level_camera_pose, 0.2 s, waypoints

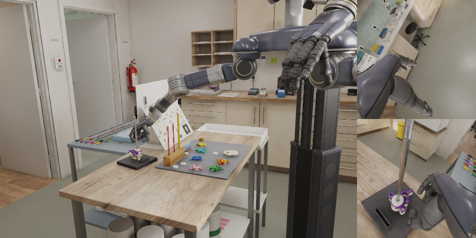R -231 464 1474, -7 93 -35, -98 0 20, 22, tips 17 22 109, 16 73 111, 6 44 74, -10 40 66, -22 39 60. L 258 66 578, 0 100 0, 92 0 40, 96, tips 15 12 123, 21 -106 124, 4 -106 125, -13 -107 122, -28 -104 102. Base. Camera 565, -1 23 97, 100 4 0
R442616619493593465402500520022t500500500i500500500m500500500r500500500l500500500 L565517394500600500592500540096t500500500i500500500m500500500r500500500l500500500 B500500500

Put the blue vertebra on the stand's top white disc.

R442616619493593465402500520056t500474515i499529513r500500499l500501500
